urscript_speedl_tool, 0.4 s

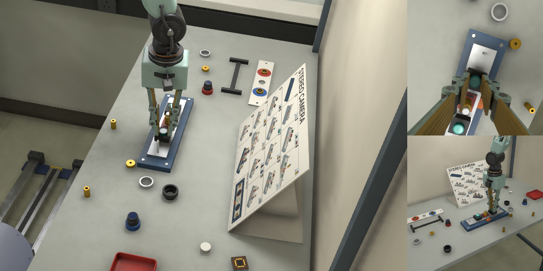R -41 974 1109, 0 100 0, -100 0 1, 25. Base. Camera 1851, 5 67 74, 100 -8 0

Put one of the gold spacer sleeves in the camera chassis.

speedl(in_tool([0.000, 0.000, -0.012, 0.00, 0.00, 0.00]), a=5)
rq_move(205)
set_base([0.000, 0.000, 0.000])
